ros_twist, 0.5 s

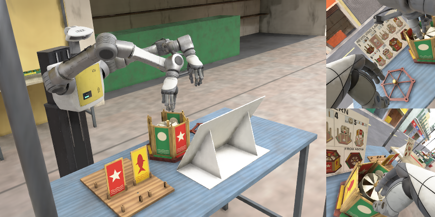R 712 -87 197, 1 -6 -100, 12 -99 6, 21, tips 15 31 134, 26 69 136, 7 68 135, -11 43 68. L 725 180 251, 0 0 -100, -82 57 0, 40, tips 14 -23 134, 26 -78 135, 7 -79 135, -11 -43 71. Base. Camera 1340 -1319 728, -45 82 -36, 89 46 -7

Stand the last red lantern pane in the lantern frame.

right_twist: {linear: {x: -0.007, y: -0.213, z: 0.041}, angular: {x: 0.03, y: 0.00, z: 0.48}}
right_gripper: {position: 0.027}
right_thumb: {thumb_x: 0.002, thumb_y: 0.003, thumb_z: -0.002}
right_index: {index_x: 0.000, index_y: 0.000, index_z: 0.000}
right_middle: {middle_x: 0.000, middle_y: 0.000, middle_z: 0.000}
right_ring: {ring_x: 0.000, ring_y: 0.002, ring_z: 0.004}
left_twist: {linear: {x: 0.000, y: -0.001, z: 0.000}, angular: {x: 0.00, y: 0.00, z: 0.00}}
left_gripper: {position: 0.040}
left_thumb: {thumb_x: 0.000, thumb_y: 0.000, thumb_z: 0.000}
left_index: {index_x: 0.000, index_y: 0.000, index_z: 0.000}
left_middle: {middle_x: 0.000, middle_y: 0.000, middle_z: 0.000}
left_ring: {ring_x: 0.000, ring_y: 0.000, ring_z: 0.000}
cmd_vel: {linear: {x: 0.000, y: 0.000}, angular: {z: 0.000}}
